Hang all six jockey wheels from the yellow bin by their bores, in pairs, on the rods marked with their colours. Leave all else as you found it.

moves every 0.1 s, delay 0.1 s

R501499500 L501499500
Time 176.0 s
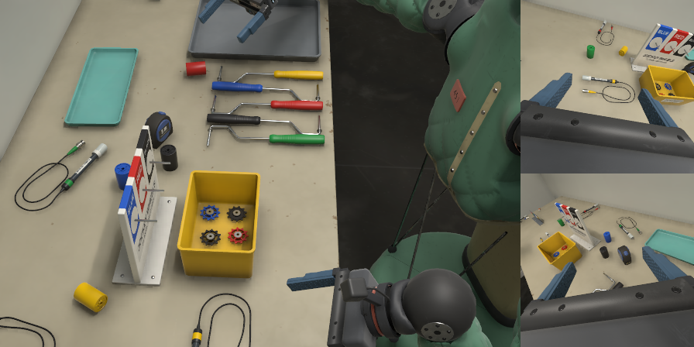C546 R474686534439540431426503567110e548722675 L507694360414549517517496598110e611777340

R501498500 L501498500
R501495500e497499498 L501495500e499496501
R501490500e498495498 L501491500e499492501
R501486501e498490498 L502486500e499488501
R502483501e498488498 L502483500e499485501
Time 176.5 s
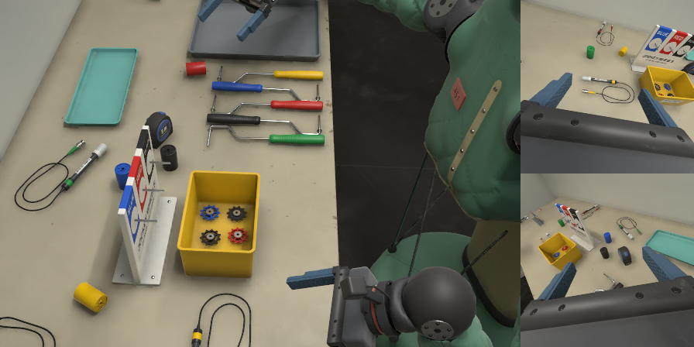C546 R474684534439540431426503567110e548719675 L507691360414549517517496598110e611774340

R501479500e497484498 L501479500e499481501
R501476500e496481497 L501476500e499477500
R501473500e495481496 L501473500e498475498
R501471500e494481496 L501471500e496473497
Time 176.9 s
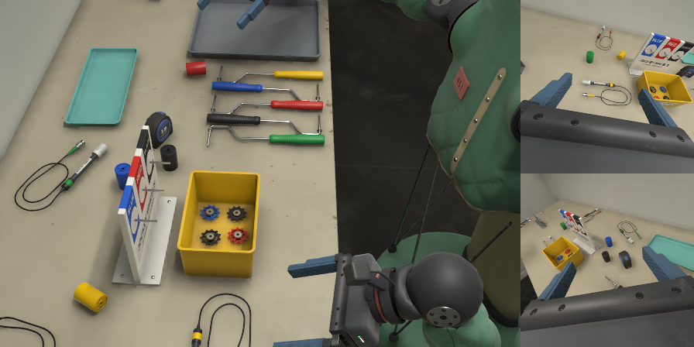C546 R474675534439540431426503567110e547710675 L507683360414549517517496598110e611765340

R501473500e495481496 L501473500e497476499
R501476500e496481497 L501475500e498478500
R502479500e498482498 L501479500e500480501
R501477500e497482498 L501478500e500479501
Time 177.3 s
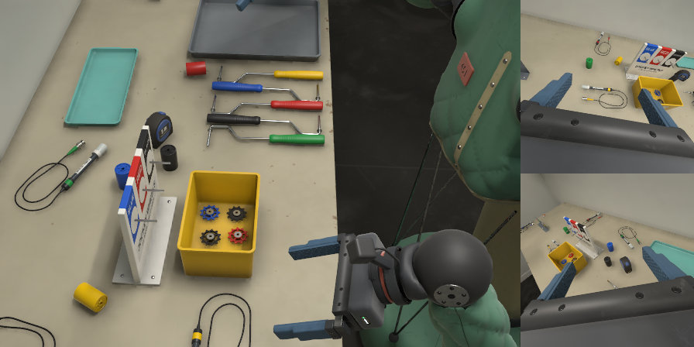C546 R474665534439540431426503567110e547701675 L507672360414549517517496598110e610755339

R501477500e497482497 L502477500e499479501
R501477500e497482498 L502477500e499479501
R502477500e497482498 L501477500e499479501
R502476501e497482497 L501476500e498478500
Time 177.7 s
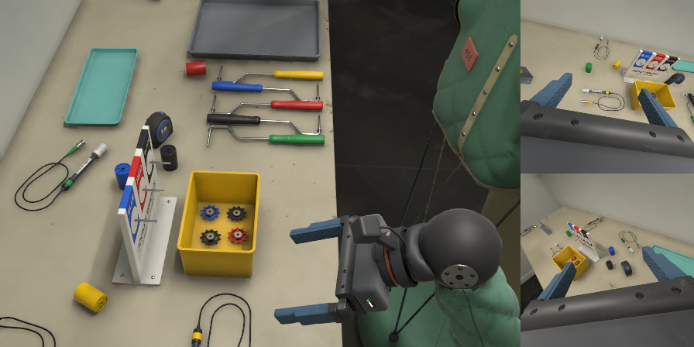C546 R474656534439540431426503567110e547692675 L507663360414549517517496598110e611746339

R501477501e497482497 L501477500e498479500
R501478500e497483497 L501478500e499480501
R501477500e496482497 L501477500e499479501
R501476500e497481497 L501476499e499478501
